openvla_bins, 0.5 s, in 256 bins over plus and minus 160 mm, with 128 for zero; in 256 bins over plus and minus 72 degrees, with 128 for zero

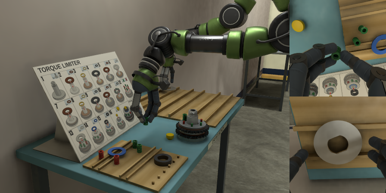R 124 -74 1469, 0 96 27, -45 24 -86, 95, tips 0 -57 145, 12 56 147, -12 56 147. L 2 64 852, 0 96 27, -72 18 -67, 3, tips 0 11 145, 12 -9 146, -12 -8 147. Base. Camera 392, 0 -96 -28

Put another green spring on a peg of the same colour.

128 128 128 128 128 128 192 128 128 128 128 128 128 128 128 128 224 97 146 128 153 135 0 128 128 128 128 128 128 128 128 128 128 128 128
